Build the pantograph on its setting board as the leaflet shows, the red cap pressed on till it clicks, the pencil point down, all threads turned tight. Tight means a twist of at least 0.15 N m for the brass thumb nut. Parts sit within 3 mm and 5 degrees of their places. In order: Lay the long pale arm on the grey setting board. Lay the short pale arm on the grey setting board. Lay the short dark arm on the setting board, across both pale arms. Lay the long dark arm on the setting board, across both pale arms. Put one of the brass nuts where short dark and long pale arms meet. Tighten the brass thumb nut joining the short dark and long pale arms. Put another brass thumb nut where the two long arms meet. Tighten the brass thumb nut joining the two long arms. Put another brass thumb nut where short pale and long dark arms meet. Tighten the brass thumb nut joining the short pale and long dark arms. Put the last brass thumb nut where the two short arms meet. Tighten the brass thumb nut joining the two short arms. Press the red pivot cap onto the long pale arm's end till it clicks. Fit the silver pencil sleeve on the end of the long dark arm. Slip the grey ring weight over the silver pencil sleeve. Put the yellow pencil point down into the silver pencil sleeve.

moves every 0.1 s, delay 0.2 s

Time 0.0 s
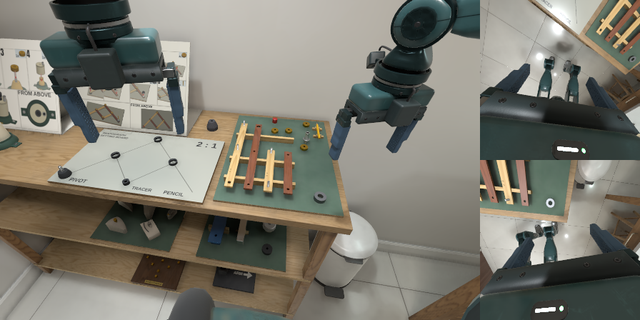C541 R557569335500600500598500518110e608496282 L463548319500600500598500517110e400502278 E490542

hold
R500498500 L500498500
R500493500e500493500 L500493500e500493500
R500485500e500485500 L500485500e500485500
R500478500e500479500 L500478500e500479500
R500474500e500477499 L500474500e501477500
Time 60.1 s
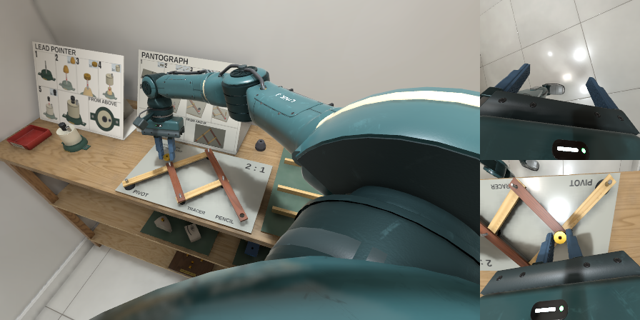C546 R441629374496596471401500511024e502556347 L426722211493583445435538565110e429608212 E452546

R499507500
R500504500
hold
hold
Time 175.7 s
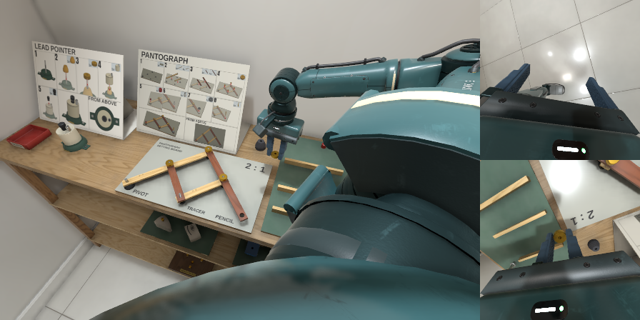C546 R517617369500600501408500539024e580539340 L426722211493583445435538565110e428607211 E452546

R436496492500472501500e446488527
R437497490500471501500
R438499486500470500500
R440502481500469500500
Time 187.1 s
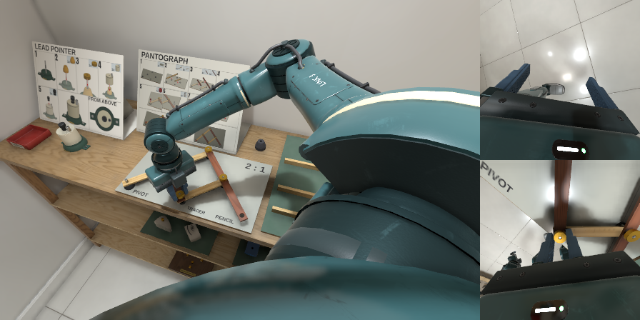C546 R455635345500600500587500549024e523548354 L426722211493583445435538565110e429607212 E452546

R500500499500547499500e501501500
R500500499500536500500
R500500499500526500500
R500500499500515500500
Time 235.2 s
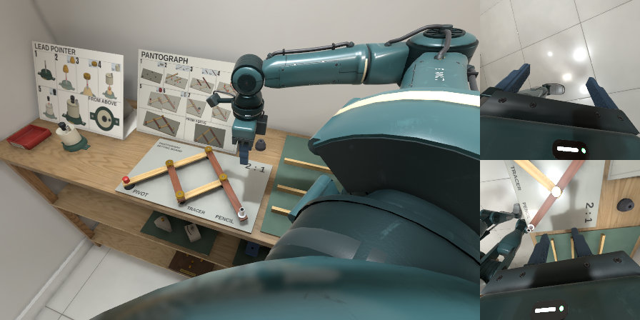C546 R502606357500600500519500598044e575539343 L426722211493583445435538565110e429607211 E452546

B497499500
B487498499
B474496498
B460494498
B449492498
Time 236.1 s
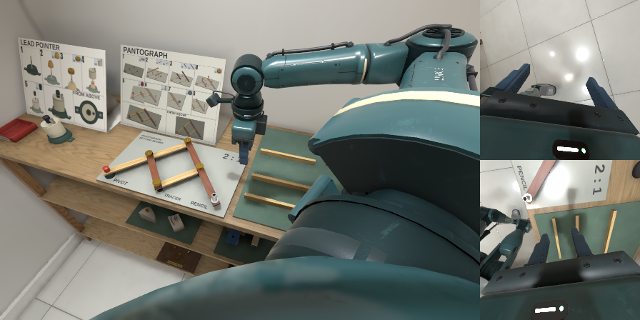C546 R502606357500600500519500598044e575539343 L426722211493583445435538565110e429607211 E452546

B446491497
B454493498
B466495499
B479496499
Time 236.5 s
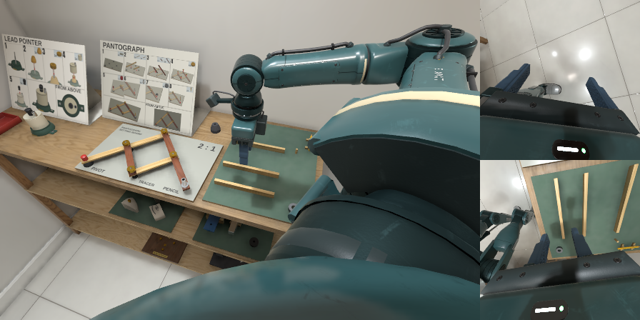C546 R501606357499600500519500598044e575539343 L426722212493583445434538565110e428607212 E452546

hold
hold
hold
hold
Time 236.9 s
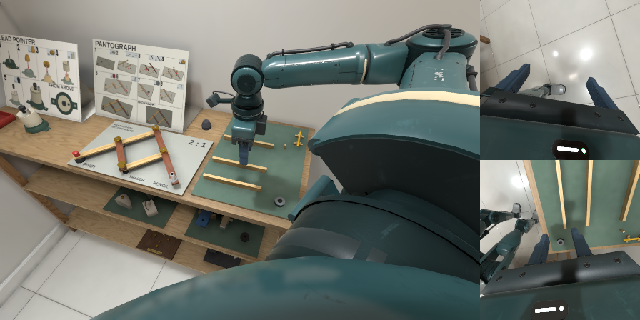C546 R502606357500600500519500598044e575539343 L426722211493583445435538565110e428607211 E452546

hold
hold
hold
R507506496500503500500
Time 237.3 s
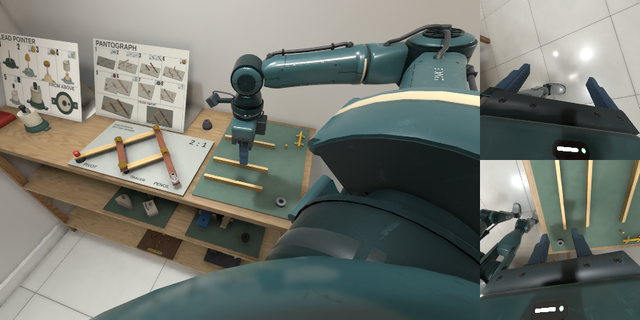C546 R502606357500600500519500598044e575539343 L426722211493583445435538565110e428607211 E452546

R517513492500507500500
R528522487500512500500
R535528484500516500500
R541535481500520500500
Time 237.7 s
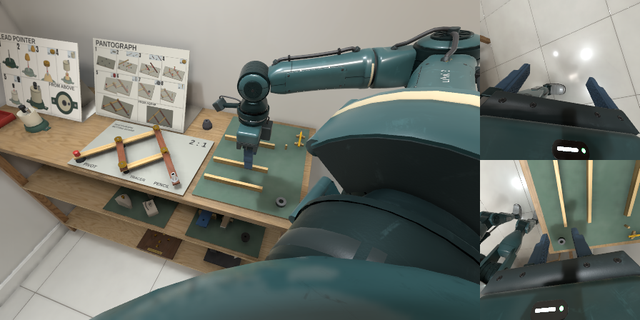C546 R506610355500600500526500597044e578539341 L426722211493583445435538565110e429607211 E452546

R542540480500522500500
R535541484500521500500
R526539488499518500500
R515532494499512500500
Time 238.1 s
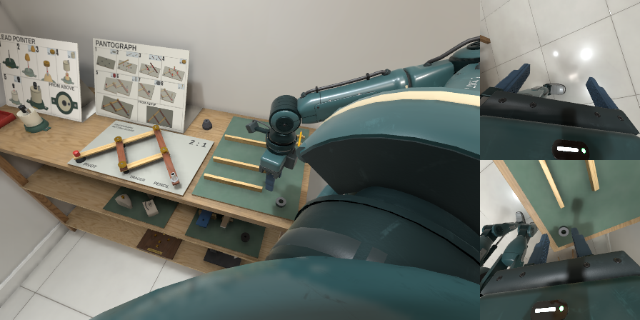C546 R523625348500600500552500586044e589538332 L426722212493583445435538565110e428607212 E452546

R506523498
R500512500
hold
R500500500
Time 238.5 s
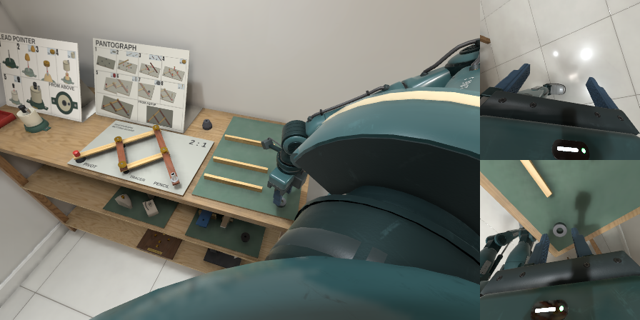C546 R528637345499600499563501577044e588538332 L426722211493583445435538565110e429607211 E452546

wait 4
R499500501
hold
hold
hold
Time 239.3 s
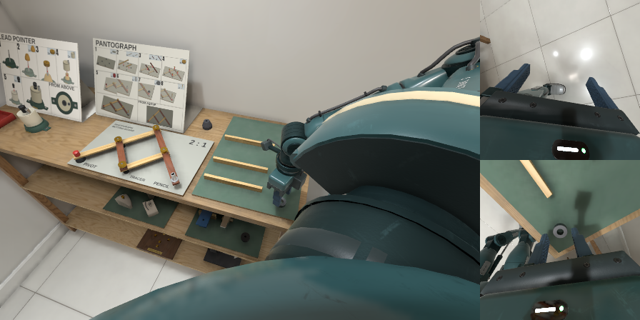C546 R528637346499600499563501578044e588538332 L426722211493583445435538565110e429607211 E452546

R501506500501500499500
R501513500502500499500
R501516500502500499500
R500513500
R500507500
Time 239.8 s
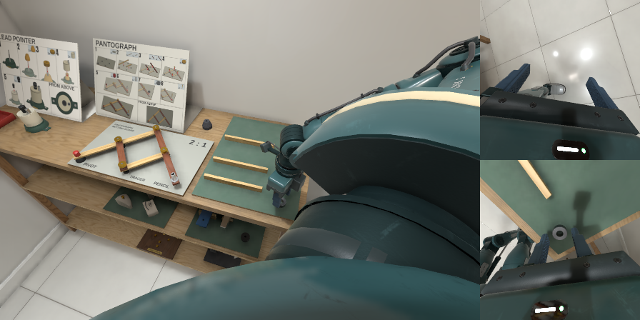C546 R528640346500600501563499578044e587539334 L426722211493583445435538565110e429607211 E452546

hold
hold
R500500499500500500460
R500500499500500500460
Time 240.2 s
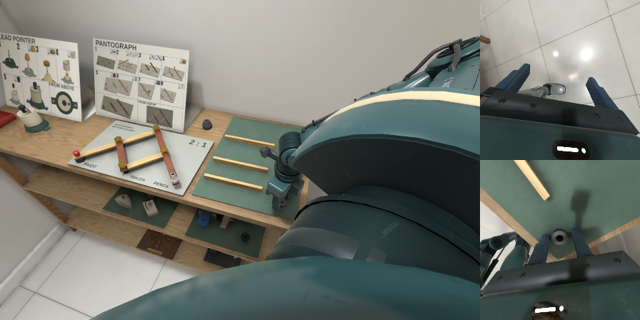C546 R528644346501600502563498578044e585540336 L426722211493583445435538565110e429607211 E452546

R500500500500500500461
hold
hold
R500500500
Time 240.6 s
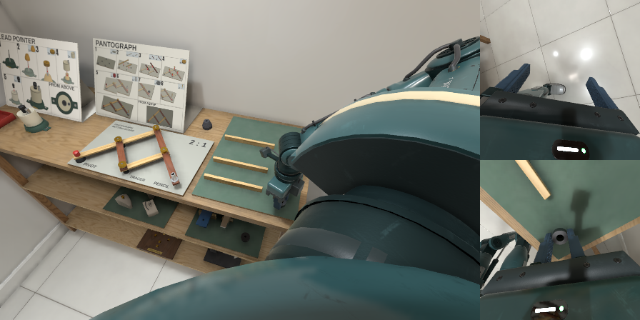C546 R528644345501600502563498578029e585540336 L426722211493583445435538565110e429607211 E452546

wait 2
R499490500500501500500
R498480500500502500500
R496471500500503500500
R493467501500504500500e512497489
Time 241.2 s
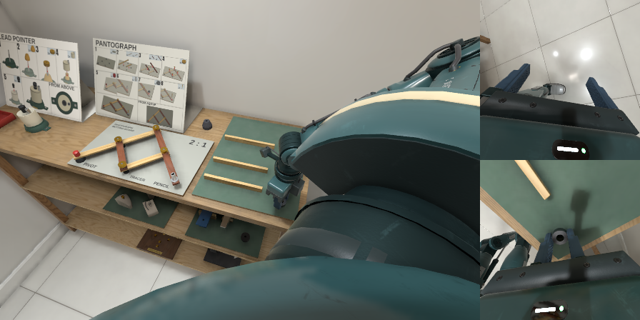C546 R528642345501600502563498577028e586540335 L426722211493583445435538565110e429607211 E452546

R484468503500509500500e502501497
R471472505499516500500e489504510
R456476508499522500500
R447480511500525499500
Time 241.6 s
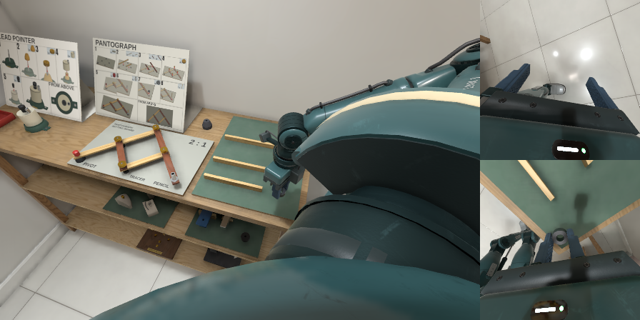C546 R523628346501600502571498570028e587539333 L426721212493583445434538565110e428607211 E452546

R441482513500527499500
R440484513500527500500e447502533
R439487513500526501500e444498528
R438489513501525501500e442500523
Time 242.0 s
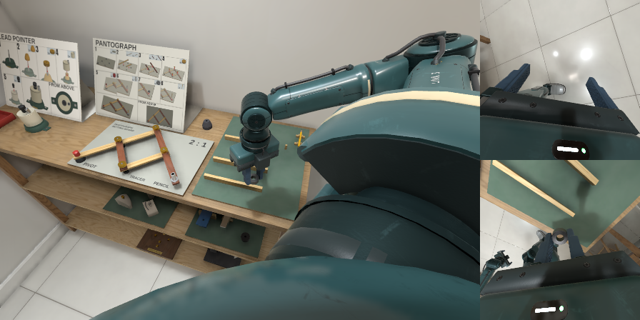C546 R501619350502600501592498540028e569541347 L426722211493583445435538565110e428607211 E452546

R437492513501525500500e442503518
R437495513500524500500e441503513
R438500513500523501500e441503508
R439504513501521501500e441504503
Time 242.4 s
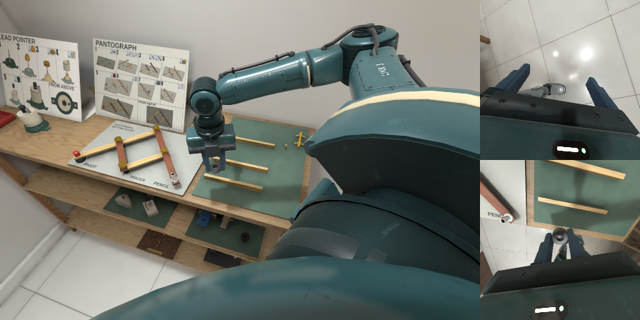C546 R475616355502600500600498504028e544542355 L426722211493583445435538565110e429607212 E452546

R449512511501516501500
R462519508501511501500
R480523505501506501500
R494520503
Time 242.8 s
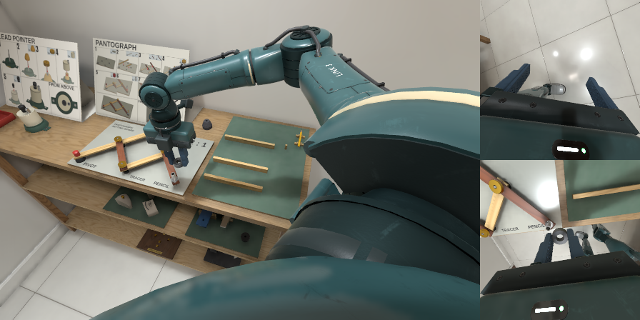C546 R451619359501600499597499477028e522545354 L426722212493583445435538565110e428607211 E452546

R501513502
R501505501500500500500
hold
hold
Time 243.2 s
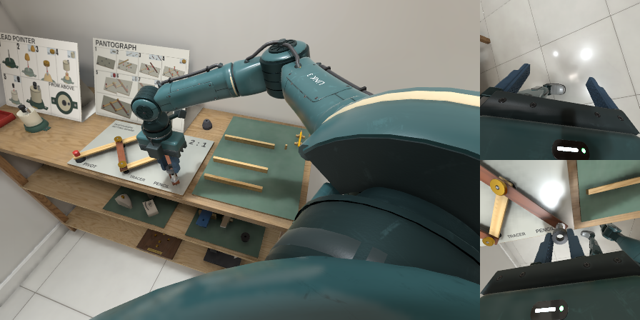C546 R448625360500600500597500474028e520548354 L426722211493583445435538565110e428607211 E452546

R501504499
R501508497
R501507498
R500503499
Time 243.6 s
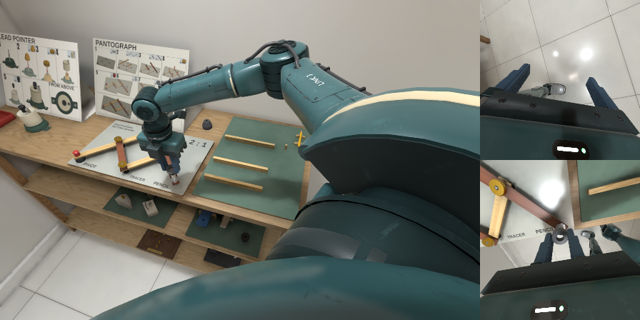C546 R448626360500600500597499474028e520548354 L426722211493583445435538565110e428607211 E452546

hold
hold
R500502500
R500504500
R500504500
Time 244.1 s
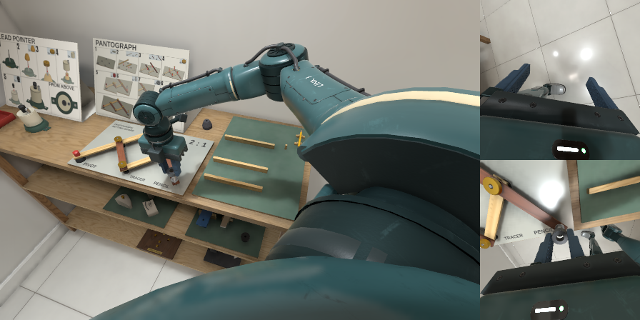C546 R448628360500600500597500474028e519549354 L426722211493583445435538565110e428607211 E452546

R500503500
R500503500
hold
R500503500
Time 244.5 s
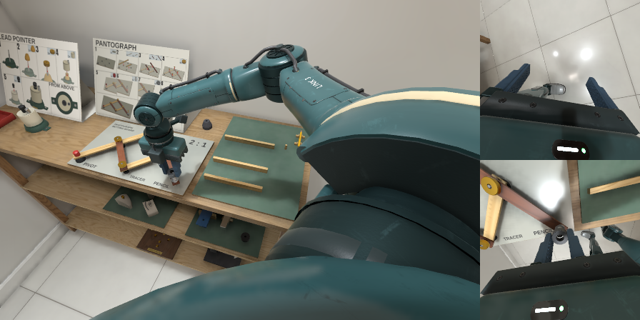C546 R448629360500600500597500474028e519549354 L426722212493583445435538565110e428607211 E452546

hold
R500502500
R500498500
R500494500
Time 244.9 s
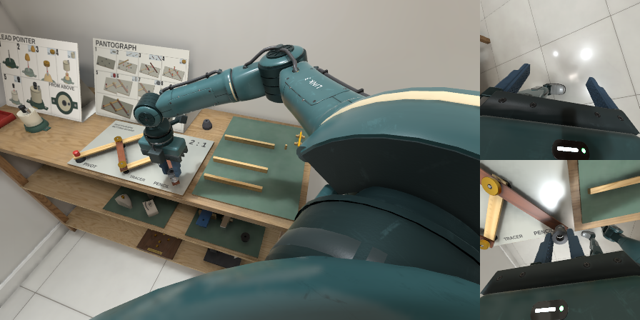C546 R448629360500600500596500474028e519549354 L426722212493583445435538565110e428607212 E452546

R500490500
R500489500
hold
hold
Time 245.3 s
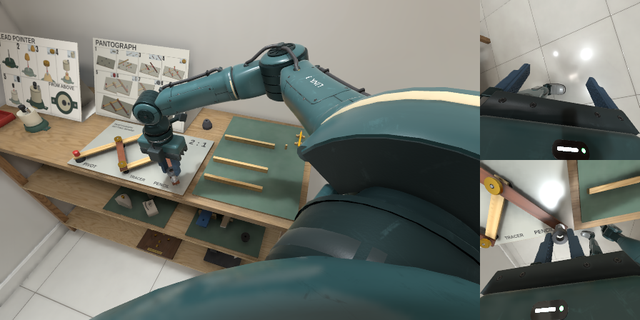C546 R448626360500600500597500474028e520548354 L426722211493583445435538565110e428607211 E452546

hold
R500504500
R500508499
hold
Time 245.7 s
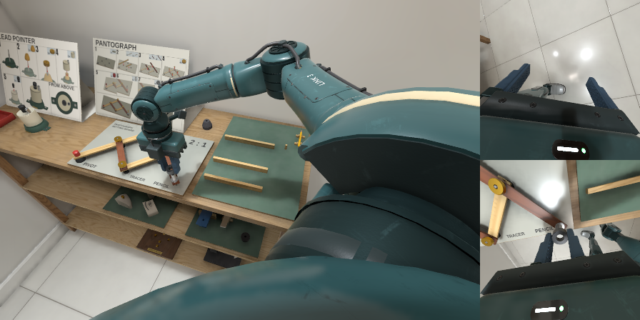C546 R448626360500600500597500474028e520548354 L426722211493583445435538565110e428607211 E452546

R500502500
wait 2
R500502501
R500505501
R500506500
